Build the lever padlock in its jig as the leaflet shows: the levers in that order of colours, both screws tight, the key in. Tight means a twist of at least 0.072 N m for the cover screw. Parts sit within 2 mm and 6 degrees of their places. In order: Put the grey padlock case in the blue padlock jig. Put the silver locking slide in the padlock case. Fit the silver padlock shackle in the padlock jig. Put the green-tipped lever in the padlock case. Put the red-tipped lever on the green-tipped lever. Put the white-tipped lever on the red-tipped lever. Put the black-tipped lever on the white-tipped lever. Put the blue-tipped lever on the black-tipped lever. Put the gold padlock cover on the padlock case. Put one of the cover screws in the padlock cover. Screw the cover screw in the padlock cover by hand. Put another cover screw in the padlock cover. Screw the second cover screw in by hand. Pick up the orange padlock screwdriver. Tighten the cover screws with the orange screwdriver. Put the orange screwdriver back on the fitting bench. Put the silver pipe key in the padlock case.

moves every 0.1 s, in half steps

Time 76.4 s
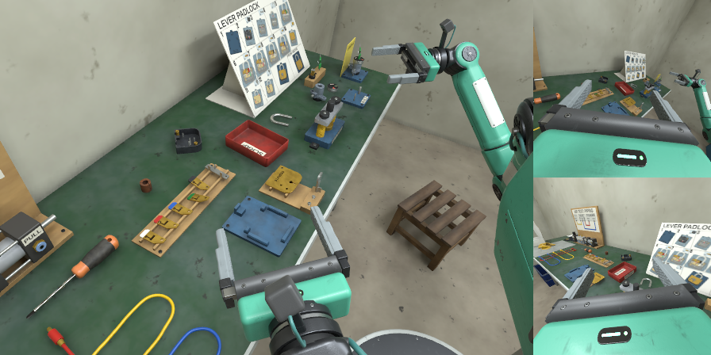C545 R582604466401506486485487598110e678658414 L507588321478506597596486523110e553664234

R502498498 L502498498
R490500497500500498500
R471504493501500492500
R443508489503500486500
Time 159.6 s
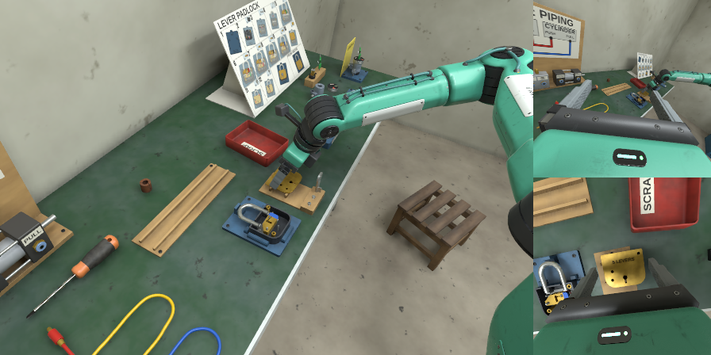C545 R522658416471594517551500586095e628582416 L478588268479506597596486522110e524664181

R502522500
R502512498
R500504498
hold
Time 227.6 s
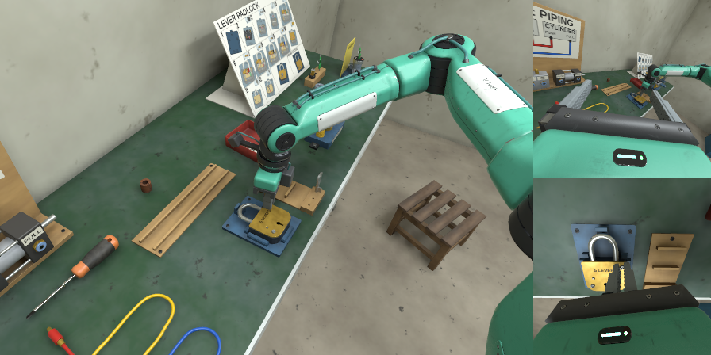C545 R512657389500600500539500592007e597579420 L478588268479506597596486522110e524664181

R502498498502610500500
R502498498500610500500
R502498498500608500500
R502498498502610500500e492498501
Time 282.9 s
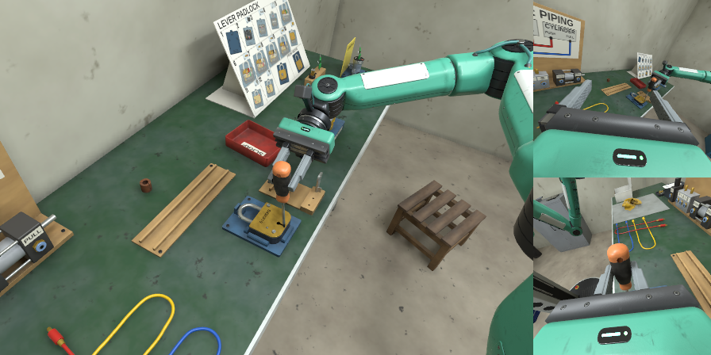C545 R515620369456539419413505550032e630578416 L478588268479506597596486522110e524664181

hold
hold
hold
R504502496500514498500
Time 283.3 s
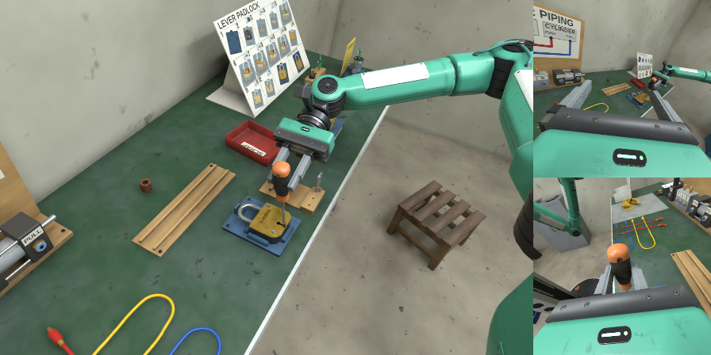C545 R515620369456539419414506550032e630578416 L478588268479506597596486522110e524664181

R502502498500528498500
R504502498500534498500
R502502498500534498500e541494486
R500500498500534500500
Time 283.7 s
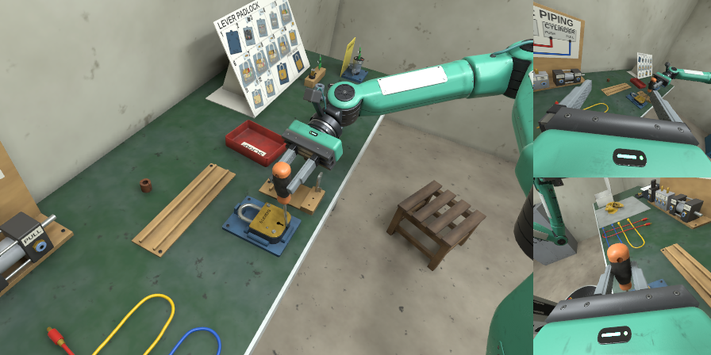C545 R515621369440540430426507567032e638577413 L478588268479506597596486522110e524664181

R498498498500534500500
R500498498500534500500
R500496498500532500500
R502496498500520502500
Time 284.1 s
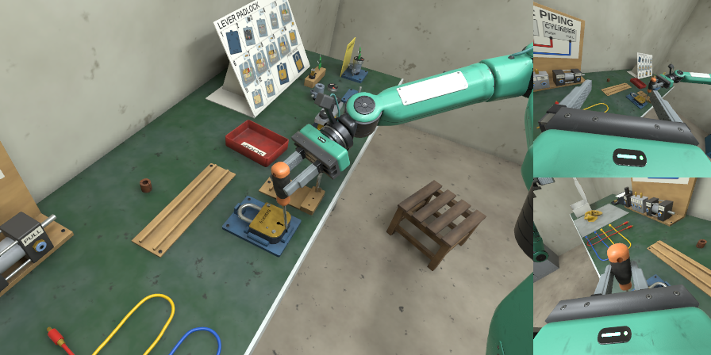C545 R514620369425540447445507583032e644574410 L478588268479506597596486522110e524664181

hold
hold
hold
hold
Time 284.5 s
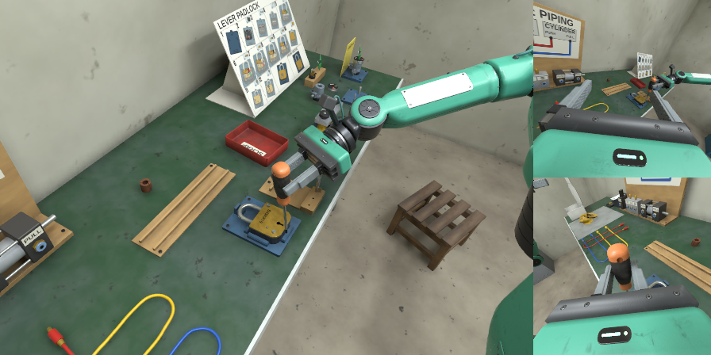C545 R514621369423539449447507585032e645573410 L478588269479506597596486522110e524664181

hold
R500498498500514500500
R500498500500528500500
R502496500500530500500
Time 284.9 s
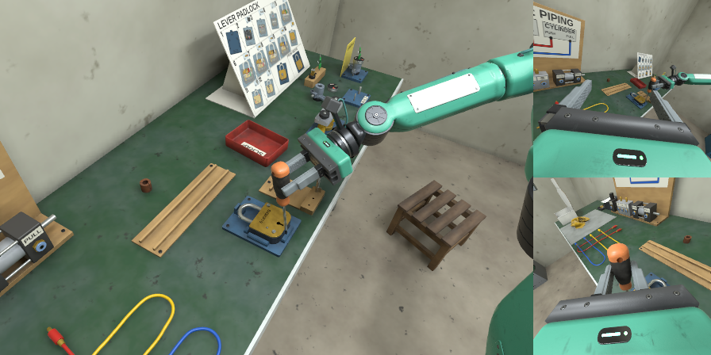C545 R514621369418539459458507591032e646571409 L478588269479506597596486522110e524664181

R502496500502526500500
R500496500500524500500
R500496498500522500500
R500496498500522500500
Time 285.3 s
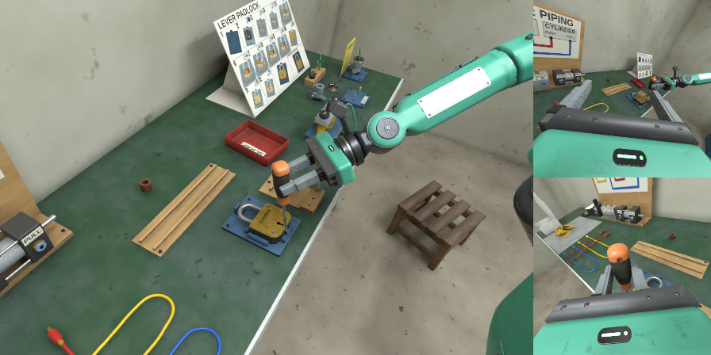C545 R514620370412539474474507596032e643559409 L478588269478506597596486522110e524664181

R502498498500524500500
R502498498500528500500
R502498500500528500500e452454502
R502500500
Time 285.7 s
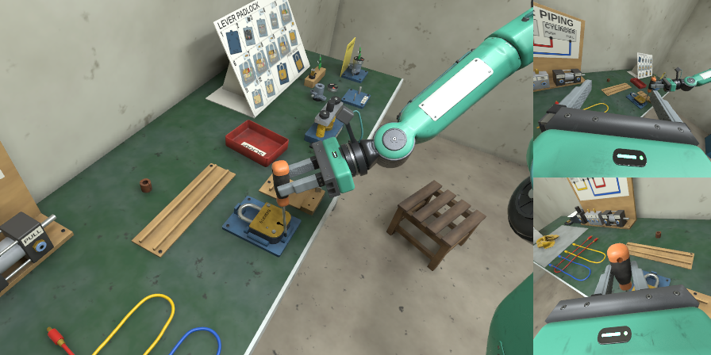C545 R514620370409540490493507599032e634547409 L478588268478506597596486522110e524664181

hold
hold
hold
hold
hold
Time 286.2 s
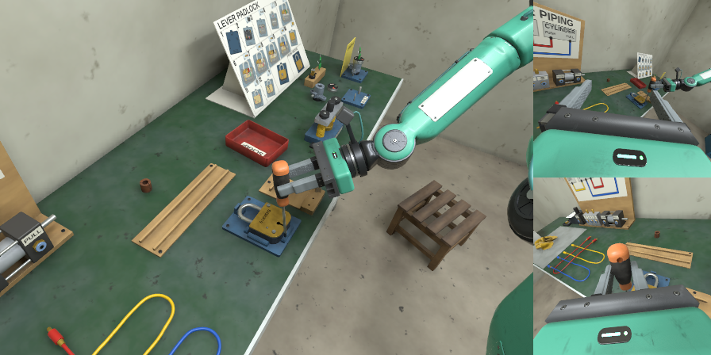C545 R514620370409540491493507599032e633546409 L478588268479506597596486522110e524664181

hold
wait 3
R504496496502492500500
R503496494502486500500
R504494496500488500500
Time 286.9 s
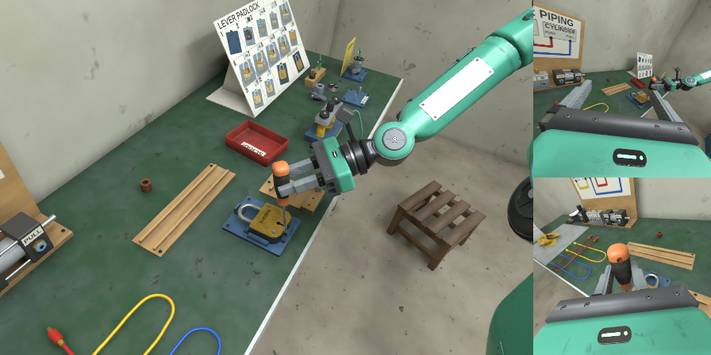C545 R514620370409540486488506599032e635547409 L478588268479506597596486522110e524664181

R502490498
R502484498
R502482498
hold
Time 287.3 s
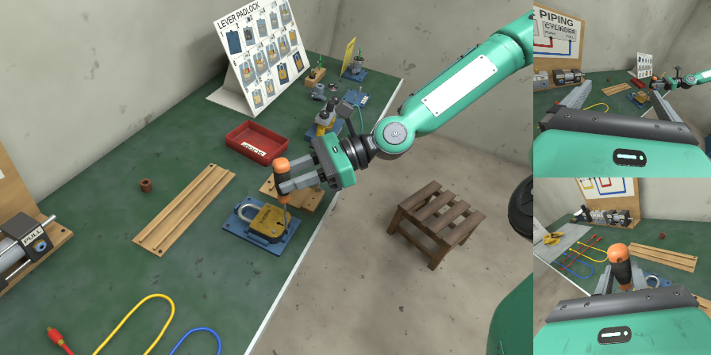C545 R514618370410540484486507599032e637546408 L478588268479506597596486522110e524664181

R502494498
hold
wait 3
R502494498
R502490498500498502500
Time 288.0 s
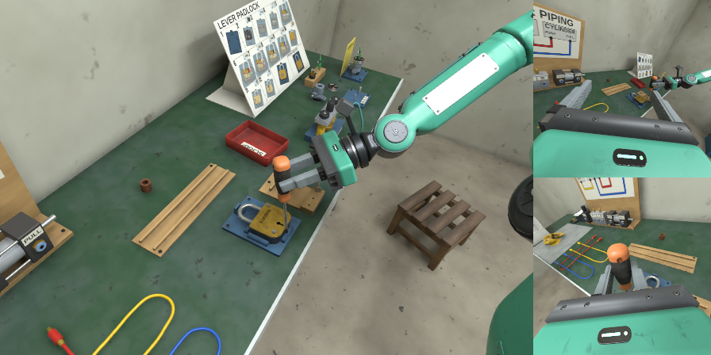C545 R514617370410540484485507599032e637546407 L478588268479506597596486522110e524664181

R502490496500488502500
R504494496500476500500
R504498498500474500500
R504500500500478500500
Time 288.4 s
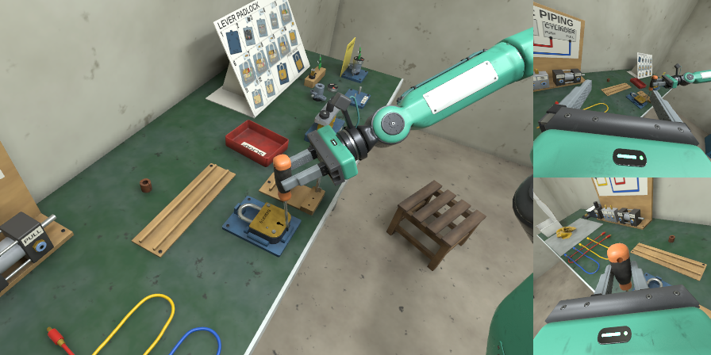C545 R514616369413539470471507595032e644555408 L478588268479506597596486522110e524664181

R502500498500480500500
R502498496502476500500
R501496494500470500500
R502496496500468500500
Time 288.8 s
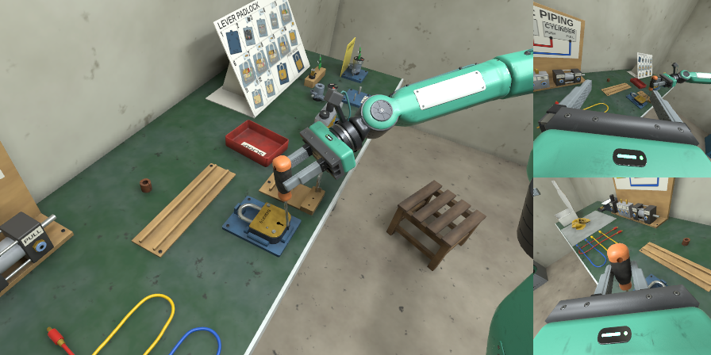C545 R514617369420540455454507588032e648570408 L478588268479506597596486522110e524664181

R502496496500468500500
R502498496500466500500
R504498496500466500500
R504496498500466500500
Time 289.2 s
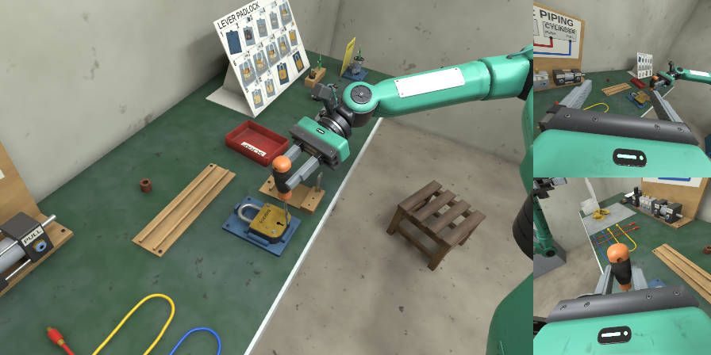C545 R515617369434540437433507574032e643576411 L478588268479506597596486522110e524664181

R504496498500468502500
R504496496500468502500
R504498496500468500500
R504498498500466500500
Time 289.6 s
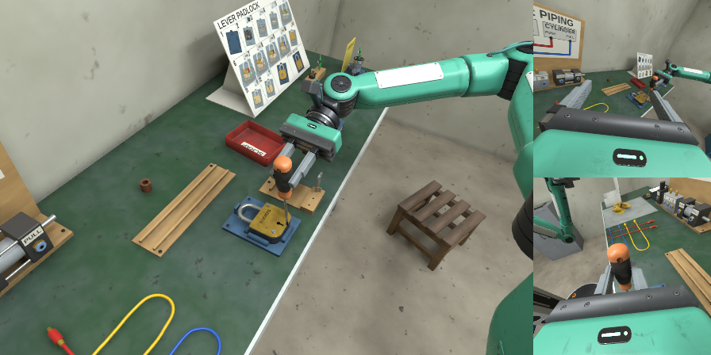C545 R515616369450539423418507557032e636578414 L478588268479506597596486522110e524664181

R502498498500466500500
R502496498500468500500
R504496498500468500500
R504498498500468500500
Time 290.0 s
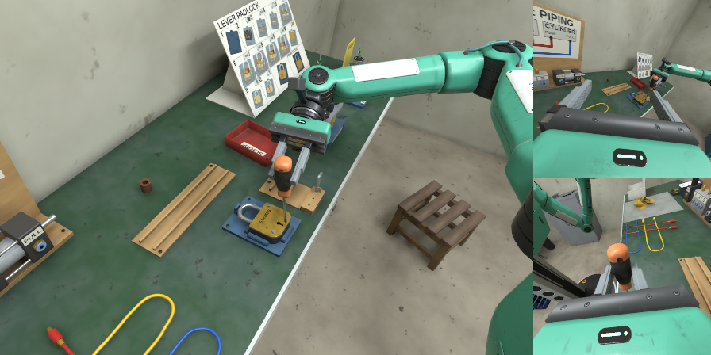C545 R515616369470539413407507535032e626579417 L478588268479506597596486522110e524664181

R504498498500466500500
R504498498500466500500
R504498498502468500500
R504498496502468500500
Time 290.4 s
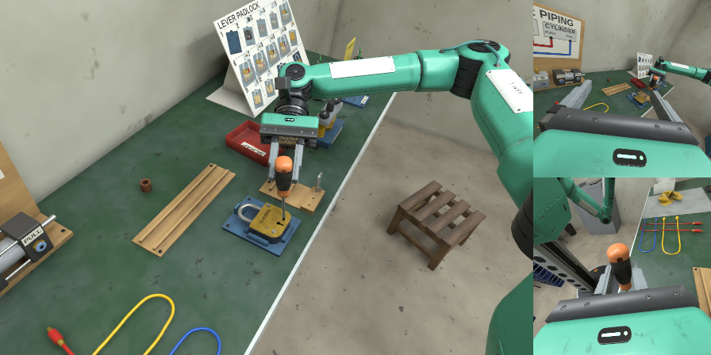C545 R516616369492540409401507512032e615581419 L478588268478506597596486522110e524664181

R504496496500466500500
R502498498500466500500
R502498500500468500500
R502498498500476500500
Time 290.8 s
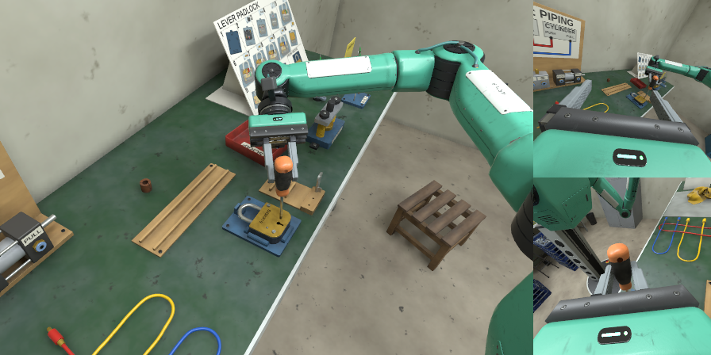C545 R516616369513539409401507488032e603582420 L478588268478506597596486522110e524664181

hold
hold
R504496498
hold
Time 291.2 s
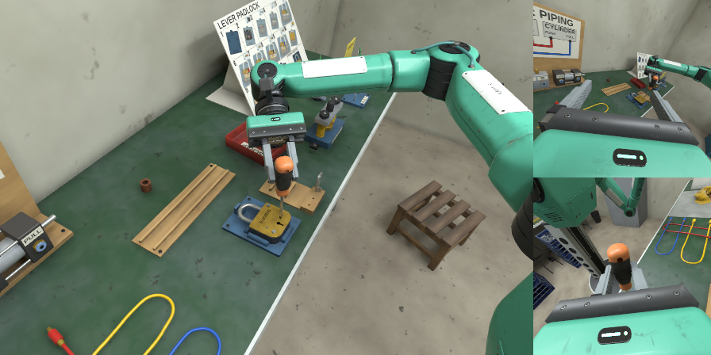C545 R516616369516539409401507486032e601583420 L478588268479506597596486522110e524664181

hold
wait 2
R502502498498500498500
R502506496494500497500
R502508496493500495500
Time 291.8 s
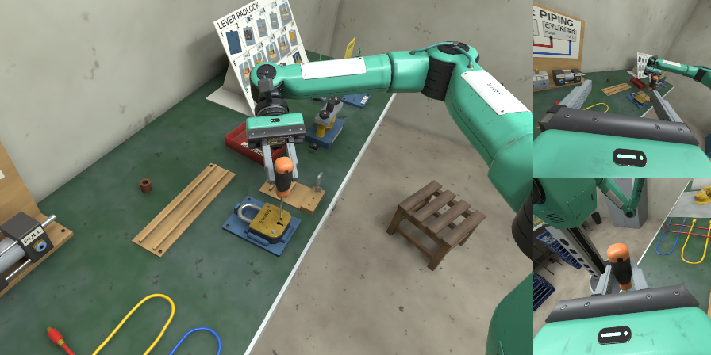C545 R516617369516537409401508486032e600583420 L478588268479506597596486522110e524664181

R502504498496500496500
R502500498
hold
hold
R502500498
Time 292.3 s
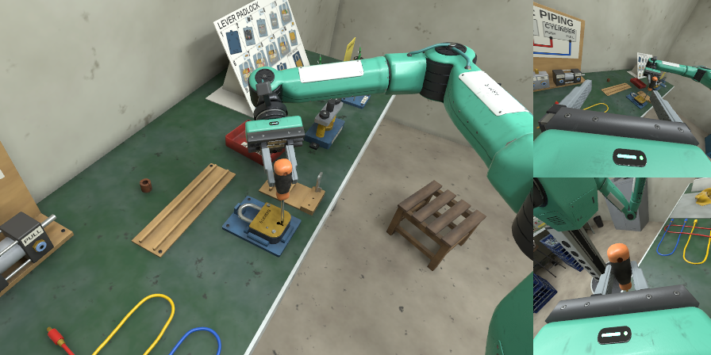C545 R516618368517535408401509486032e600584420 L478588268479506597596486522110e524664181

R502502498
R502506498
R502506498
R502506498
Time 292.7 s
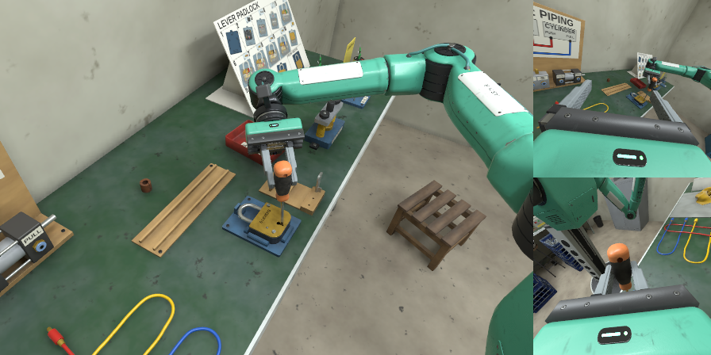C545 R516620369517535408401509486032e599584420 L478588268479506597596486522110e524664181

R502506498
R502498498
hold
hold
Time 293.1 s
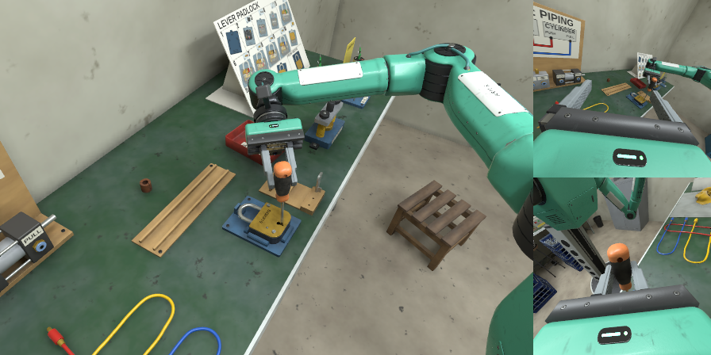C545 R516620369517535408401509486032e599584420 L478588268479506597596486522110e524664181

hold
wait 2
R502500498
R502502498500502500500
R502502498500512500500
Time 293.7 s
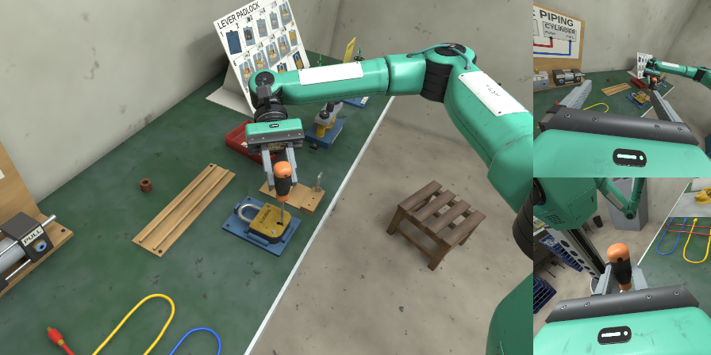C545 R516620368515535408401509487032e600584420 L478588268479506597596486522110e524664181

R500502496500524500500
R502504498500530500500
R502504498500530498500
R502504498500530496500
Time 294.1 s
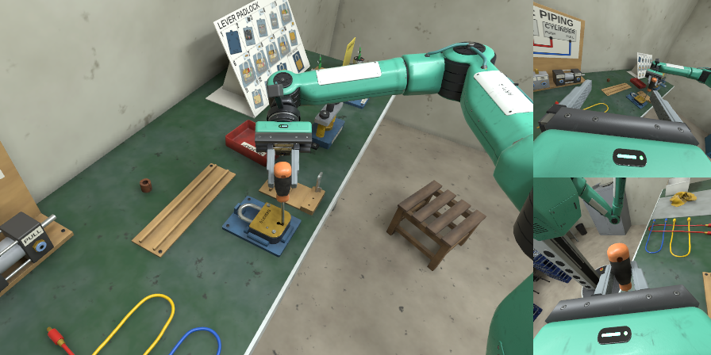C545 R516620369496535406401508507032e609583419 L478588268479506597596486522110e524664181

R500502496500532498500
R500500496500532498500
R502500496500532496500
R502500496500532496500
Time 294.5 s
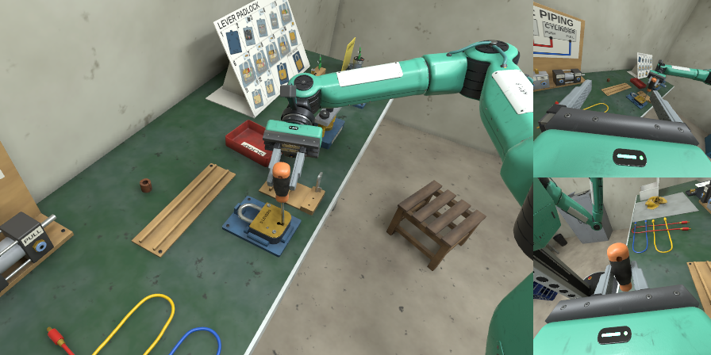C545 R515620369475535410405507530032e619581418 L478588268479506597596486522110e524664181

R502500496498530496500
R502500496498532496500
R502500496498532496500
R504500496498532496500
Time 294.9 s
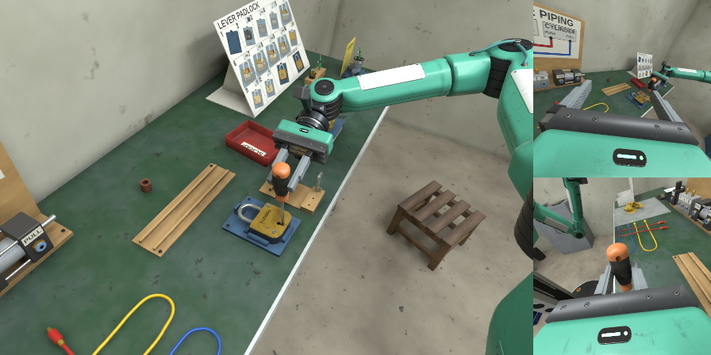C545 R515620369455535418414506550032e629578416 L478588268479506597596486522110e524664181

R504500496498528496500
R504500496495518494500
R504500496495508494500
hold
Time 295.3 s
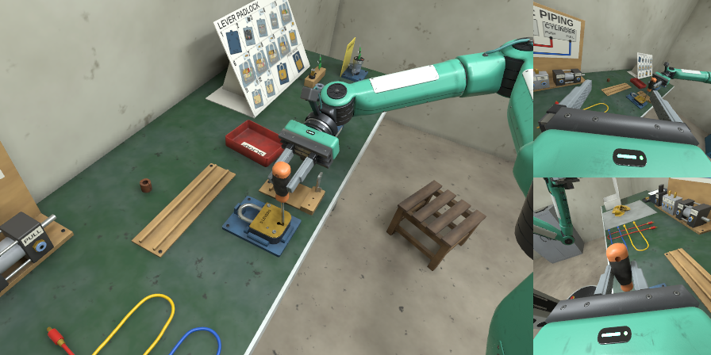C545 R514620369446536424420506560032e634576414 L478588268479506597596486522110e524664181

R503502494
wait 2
R503502494496512496500
R501502494496526496500
R503500494496534496500
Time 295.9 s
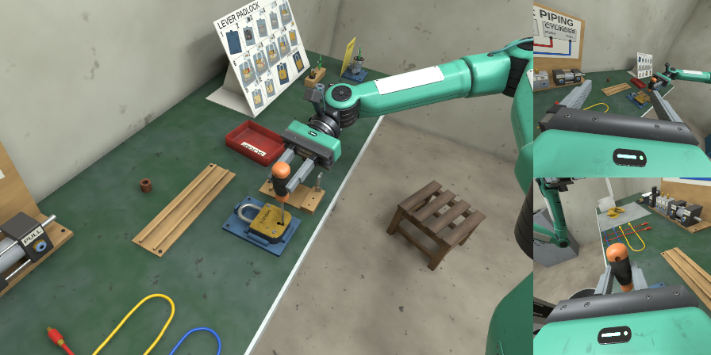C545 R514620369439536429425506566032e638575413 L478588269479506597596486522110e524664181

R503500494496532496500e531496487
R503500494494520497500
hold
hold
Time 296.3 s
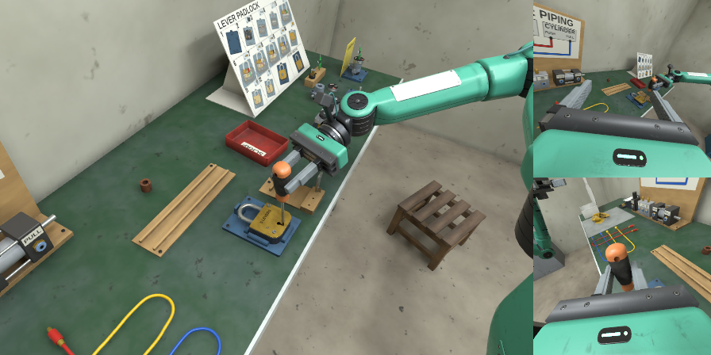C545 R514620370429535439437506577032e643575411 L478588268479506597596486522110e524664181

hold
hold
R501500494494514497500
R501502494494528497500e517506490
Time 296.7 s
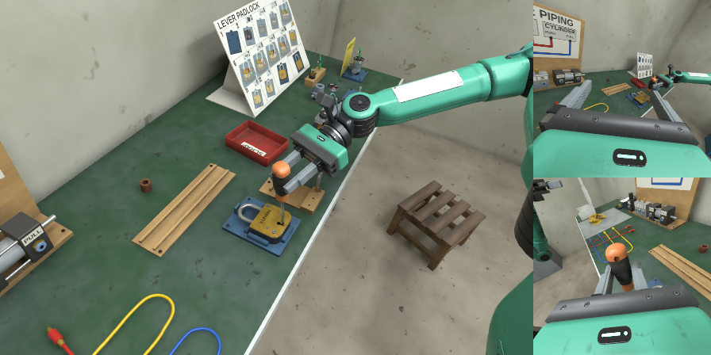C545 R514620370425535444442506581032e643574411 L478588269479506597596486522110e524664181

R501502494494534497500
R501500494494532497500e519496492
R501500492494520497500
R503500492
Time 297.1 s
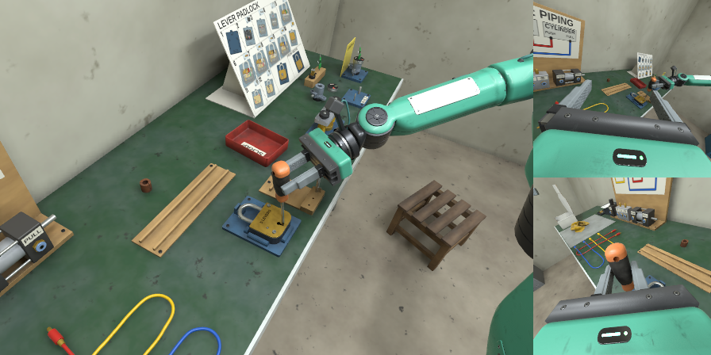C545 R514620370416535458457505590032e648574409 L478588268479506597596486522110e524664181

hold
hold
hold
R503500490492492497500e498518504
R503500490492484497500e494530505
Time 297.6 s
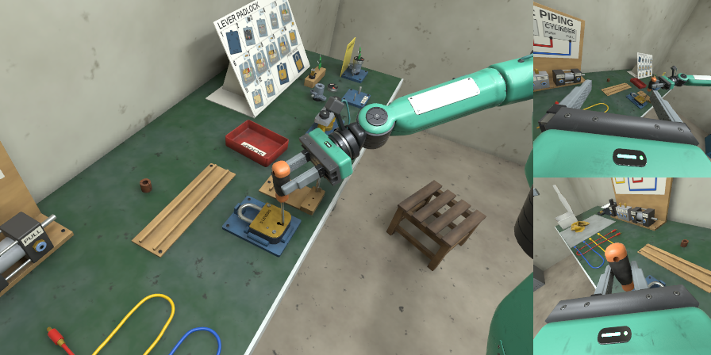C545 R514620370417535457456505589032e648575409 L478588268479506597596486522110e524663181

R503496492492486497500e494522505
R503492492494494497500e498510502
R503486492
R502482496
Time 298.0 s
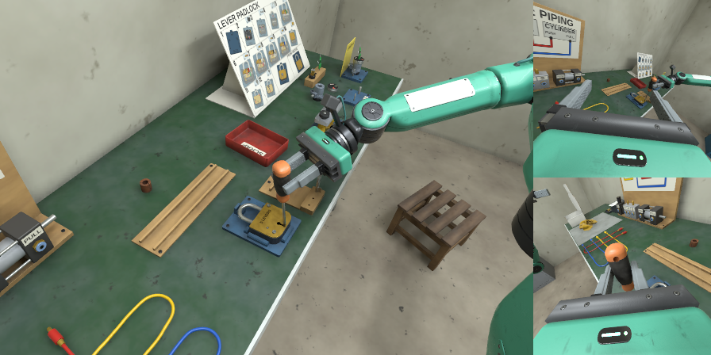C545 R514619369421535450450509586032e648577409 L478588268479506597596486522110e524663181

R502486498
hold
hold
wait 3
R500498498
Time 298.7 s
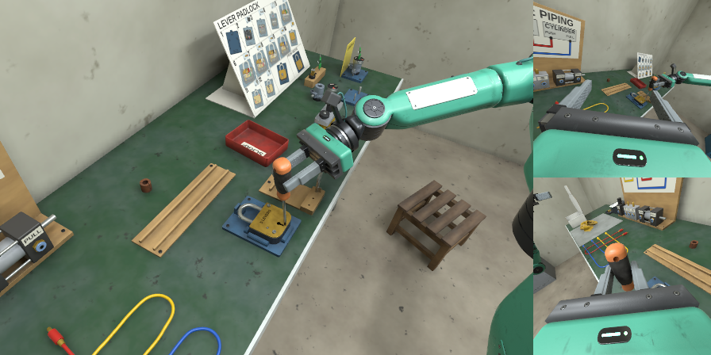C545 R514618369421535450450509586032e648577409 L478588268479506597596486522110e524663181

hold
hold
hold
R502494498
R502490498500498500500
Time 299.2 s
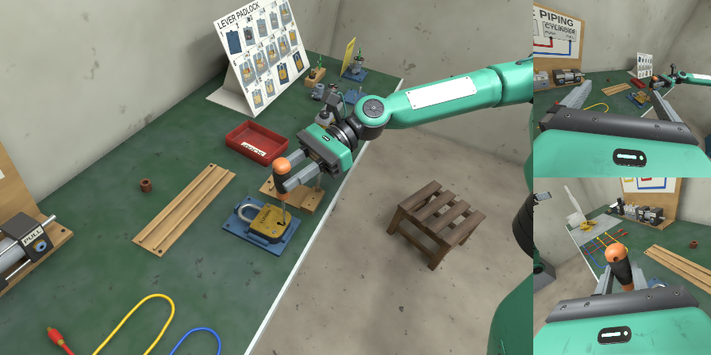C545 R514617369421535450450509586032e648577409 L478588268479506597596486522110e524663181

R502492498500486500500
R502494498500474500500
R502496496500468500500
R504498496500466500500
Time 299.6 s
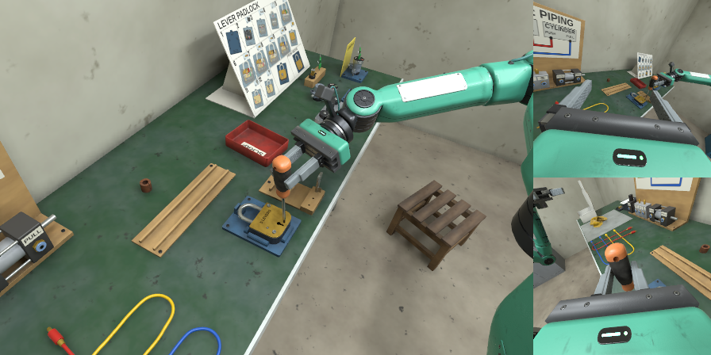C545 R514617369429535439438509578032e644579411 L478588268479506597596486522110e524663181

R504498496500466502500
R504496496500468502500
R504498496500468500500
R504498498500468500500
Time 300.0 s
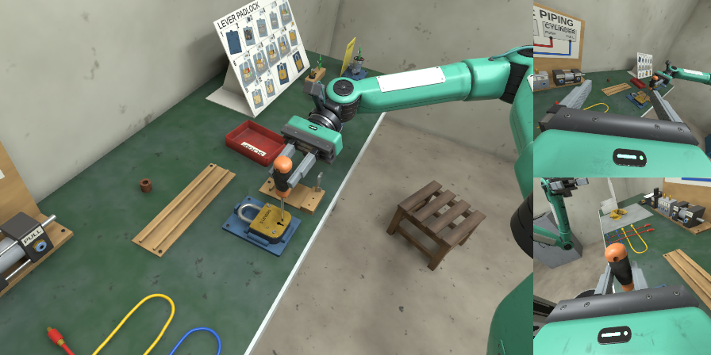C545 R515617369446535424421509560032e636580414 L478588268479506597596486522110e524663181

R504498498500466500500
R504496498500466500500
R504498496500468500500
R504498496500468500500
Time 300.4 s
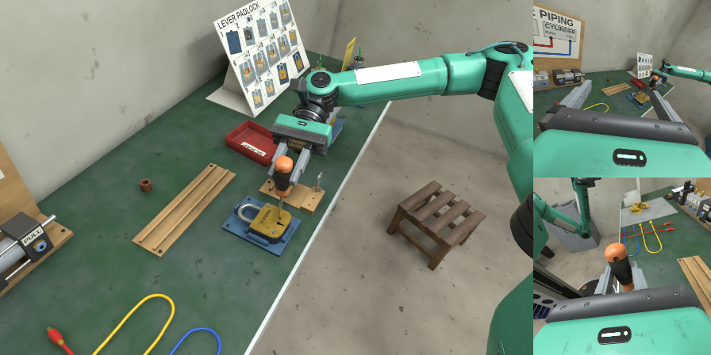C545 R515617369465535413409509540032e626580417 L478588268478506597596486522110e524663181

R504498498500466500500
R504498498502466500500
R504498498502466500500
R504496498500468500500
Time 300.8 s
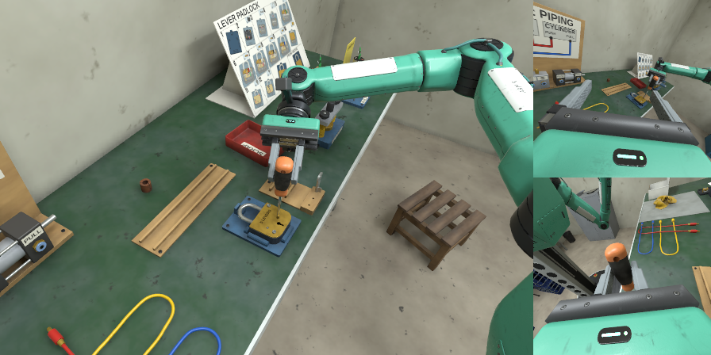C545 R516617369488535407402509516032e614580419 L478588268478506597596486522110e524663181

R504496498500468500500
R504498498500466500500
R504498498500466500500
R504498498500468500500
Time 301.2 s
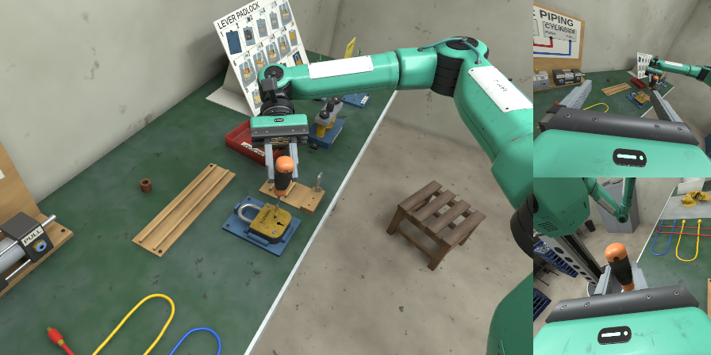C545 R516617369510535407401509493032e603580420 L478588268478506597596486522110e524663181

R504498498500468500500
R504496498500466500500
R504496498500466500500
R504496498500466500500
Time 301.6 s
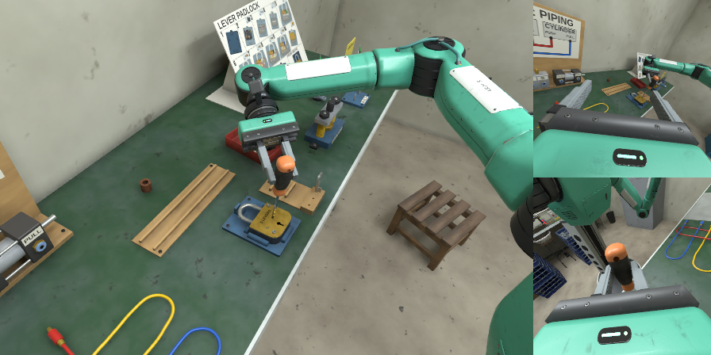C545 R516616369532535412405509469032e591581419 L478588268478506597596486522110e524663181

R504498500500468500500
R504498500500470500500e447494493
R502498498500480500500
hold
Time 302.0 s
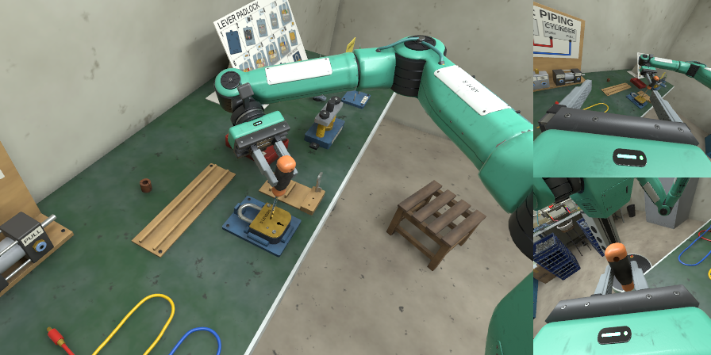C545 R517617369549535420414509451032e582580418 L478588268479506597596486522110e524664181

hold
hold
hold
R502498498
hold
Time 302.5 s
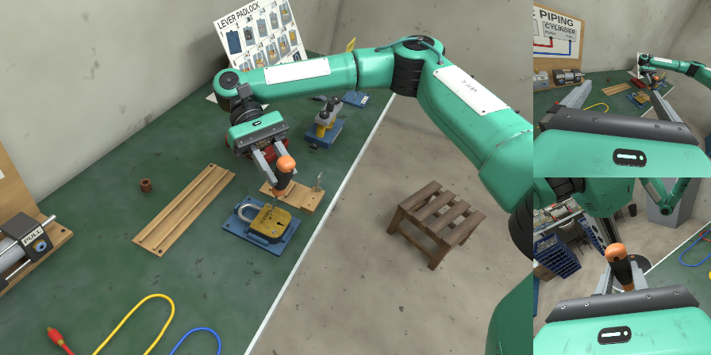C545 R517617369550535420414509450032e582580418 L478588268479506597596486522110e524664181

hold
R500500500504500498500
R498502502508500497500
R498502502506500497500
R500500502504500498500
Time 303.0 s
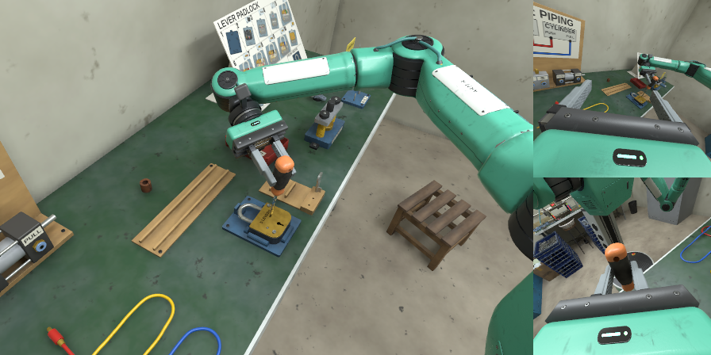C545 R516617370550537422414512450032e581580417 L478588268479506597596486522110e524664181

hold
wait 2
R502498498
R502502498
R502506498
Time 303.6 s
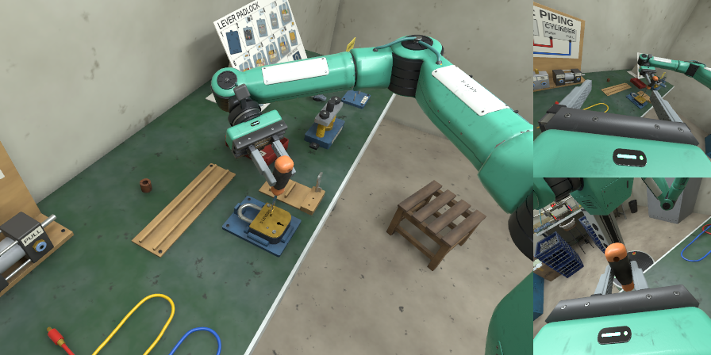C545 R516618370550537422414513450032e581580417 L478588268479506597596486522110e524664181

R502506498
R502506498
R502506498
R502506498
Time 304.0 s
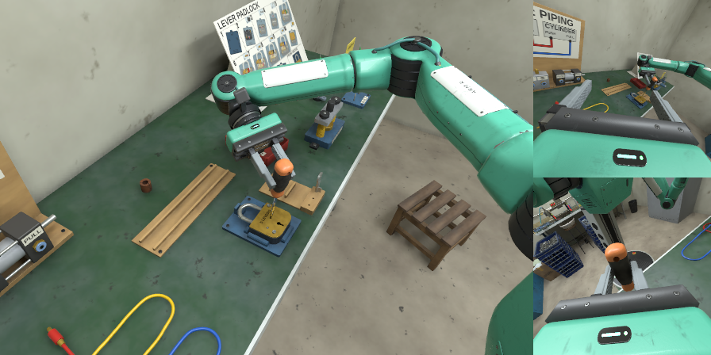C545 R516620370550537422414513450032e580581417 L478588268479506597596486522110e524664181

R502506498
R502504498
R502498498
hold
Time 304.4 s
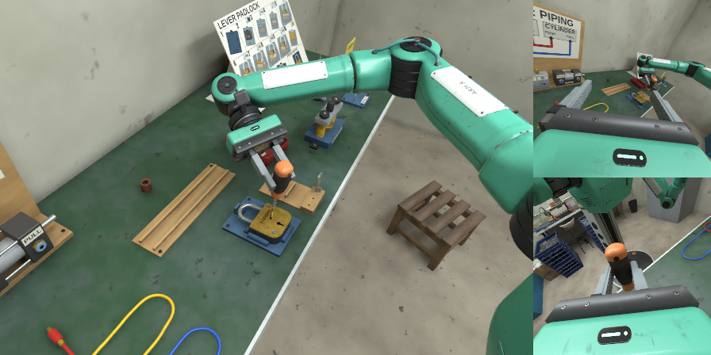C545 R516620370550537422414513450032e580581417 L478588268479506597596486522110e524664181

hold
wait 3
R502500498
R502502498502502500500
R500502496502512500500
